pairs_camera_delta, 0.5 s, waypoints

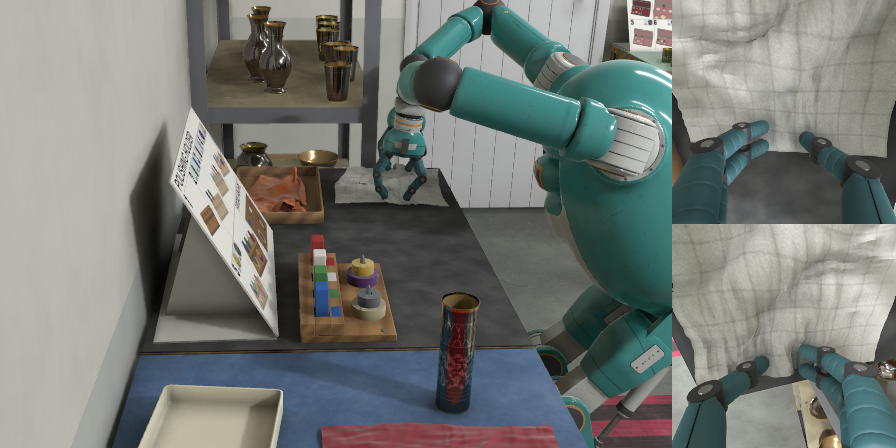R 151 -144 2010, -14 91 39, -99 -15 1, 32, tips 0 -25 145, 12 24 147, -12 24 147. L 132 -69 1830, -13 92 38, 99 15 -1, 32, tips 0 25 146, 12 -24 147, -12 -24 147. Base. Camera 661, 1 -92 -38

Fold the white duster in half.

R: position x=-7 y=+5 z=+2 thumb thumb_x=+0 thumb_y=+0 thumb_z=+0 index index_x=+0 index_y=+0 index_z=+0 middle middle_x=+0 middle_y=-1 middle_z=+0 | L: position x=-6 y=+4 z=+2 grip=+1 thumb thumb_x=+0 thumb_y=-1 thumb_z=+0 index index_x=+0 index_y=-1 index_z=+0 middle middle_x=+0 middle_y=-1 middle_z=+0
